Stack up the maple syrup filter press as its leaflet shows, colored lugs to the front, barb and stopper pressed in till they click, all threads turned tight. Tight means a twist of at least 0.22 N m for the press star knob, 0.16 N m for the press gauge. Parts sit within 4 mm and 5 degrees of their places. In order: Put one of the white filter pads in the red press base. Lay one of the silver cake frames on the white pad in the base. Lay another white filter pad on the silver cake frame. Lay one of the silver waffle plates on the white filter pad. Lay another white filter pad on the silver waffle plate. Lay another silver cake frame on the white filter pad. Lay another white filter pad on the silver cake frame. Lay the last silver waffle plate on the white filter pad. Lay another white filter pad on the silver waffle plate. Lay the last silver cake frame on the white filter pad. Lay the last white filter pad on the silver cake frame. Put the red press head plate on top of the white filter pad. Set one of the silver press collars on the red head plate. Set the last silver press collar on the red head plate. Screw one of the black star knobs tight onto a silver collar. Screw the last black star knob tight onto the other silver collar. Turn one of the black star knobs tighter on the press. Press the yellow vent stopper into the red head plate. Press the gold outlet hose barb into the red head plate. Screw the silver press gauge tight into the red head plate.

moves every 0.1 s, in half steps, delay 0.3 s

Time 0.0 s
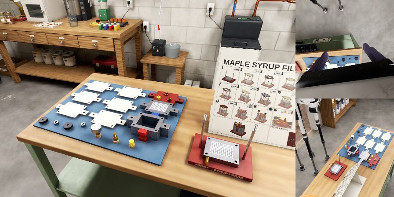C534 R380571345501600500402501522110e315533286

hold
B504499498
B514495492
B529490484
B543485476
B553481470
B559479467
B560479466
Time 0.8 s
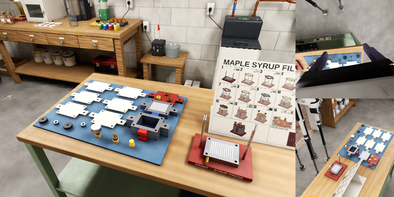C534 R387571351501600500403501525110e319533292

B556480468
B548483472
B537487479
B523492487
hold
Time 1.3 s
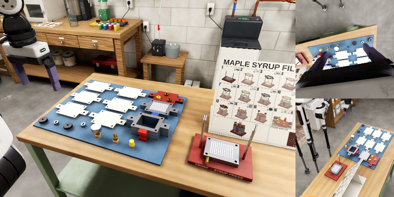C534 R420571376500600499406501535110e345533323

hold
hold
hold
hold
hold
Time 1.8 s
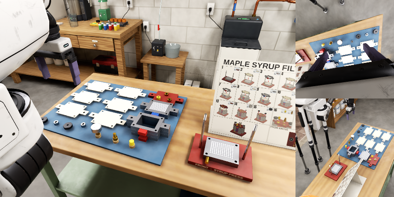C534 R429571381500600500408501538110e356533334

hold
E504501
E522503
E546507
E565510
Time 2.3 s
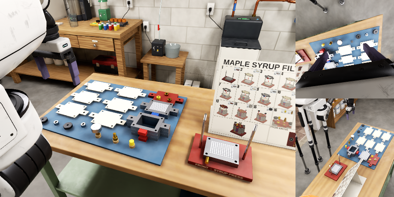C534 R429571381501600500408501538110e356533334

E562509
hold
hold
hold
hold
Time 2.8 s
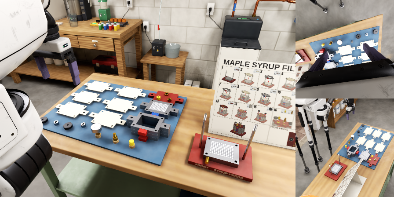C534 R430571381501600500408501538110e356533334

hold
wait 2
R510514511500480500490
R522528523500458500500
R532540531500440500500e517494536
R535544537500430500500e519502546
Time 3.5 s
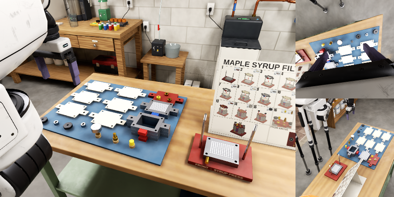C534 R430571381501600500407501538110e356532334

R538548538502426499500e517518556
R536548538502426499500e520514552
R538548538502428499500e520524557
R536548538502428499500e525518552
R538548538502428499500e525530557
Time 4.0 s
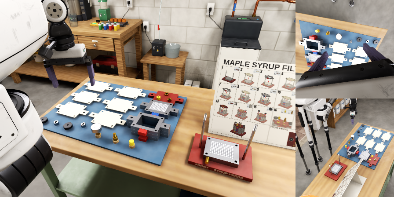C534 R437581389500600499401500489110e360532343

R535550537502426499500e526522550
R534552535500426500500
R533554533501430502500
R533558533503444501500
R533564533502462499500
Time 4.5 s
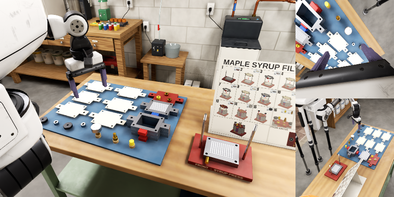C534 R446593398501600500427500432100e366538357

R530570530
R525574526502494499500
R517564517
R507546510
R502522504
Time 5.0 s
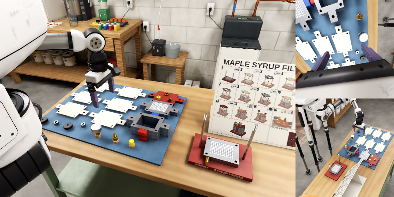C534 R454608406500600499461499408100e374540367

hold
R500500500
hold
hold
hold
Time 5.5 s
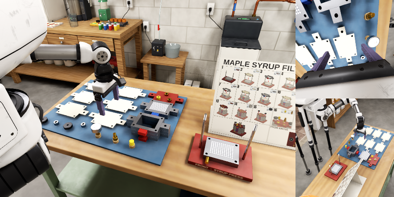C534 R457618409500600500461500408100e376545371

R502520499
R504542498
R504558498
R504560498500498500500
R502552499
R502542499
R501534502
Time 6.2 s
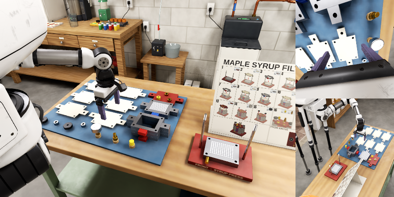C534 R457625408500600500461500408100e376548372

R500530500
R500520500
hold
R500500500
hold
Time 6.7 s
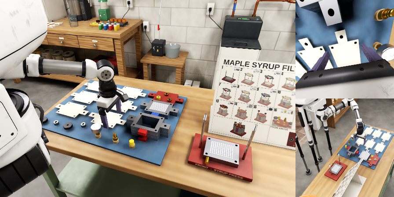C534 R457636408500600500462500408100e377553375

hold
hold
R500500500500500500481
hold
hold
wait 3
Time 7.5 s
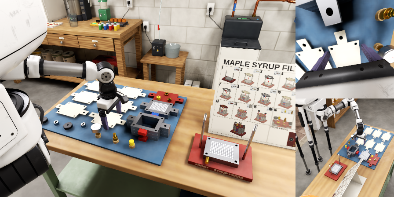C534 R457637408500600500462500407099e377554375

R500496500
R500478500
R502456499
R509428496
R518412491
R542410480
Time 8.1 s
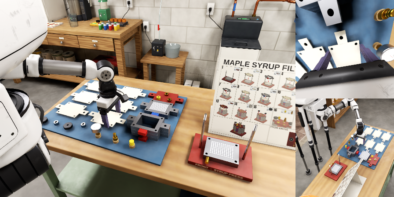C534 R457634408500600500462501408089e377553374

R562420468
R581432460
R588440456
R591444455
R591446455e567502539
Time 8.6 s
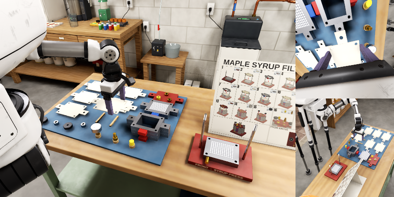C534 R467614404500600501462500407089e381542375

R591446455e572506539
R591448455e576500535
R591446455e585502535
R591448453499502498500e587502530
R593454454e592488521
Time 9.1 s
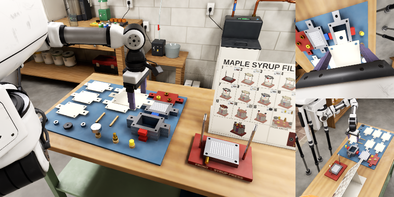C534 R489600393500600500462500407089e398538383

R595460453
R599468451
R600476451
R602484450e612514507
R601490448e613526504
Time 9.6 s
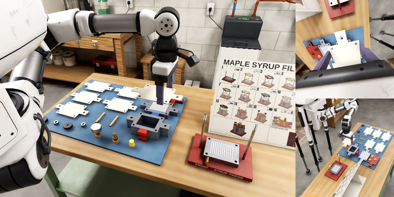C534 R512588381500600500461500408089e421535389

R601498448
R600500451
R597500452
R588502456
R570508465
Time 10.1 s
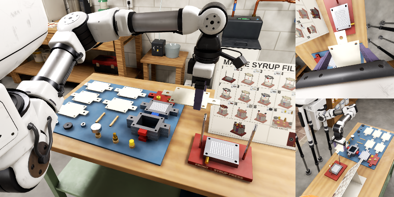C534 R538585368499600500461500408089e448536390

R552514474
R534522484
R522526490
R509520496
hold
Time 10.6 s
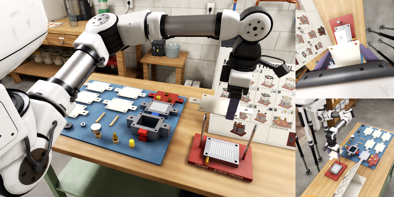C534 R556587359500600500461500408089e469537383

R500500500
hold
hold
R512510497
R525520493
R530526493
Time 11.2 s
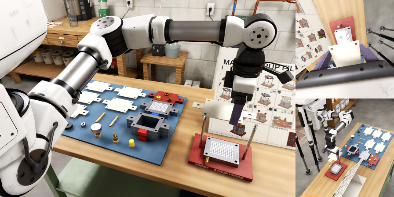C534 R558590358500600500461500408089e472538383

R526522494500498500500
R515514495
R510510498
R504508498
R502510499
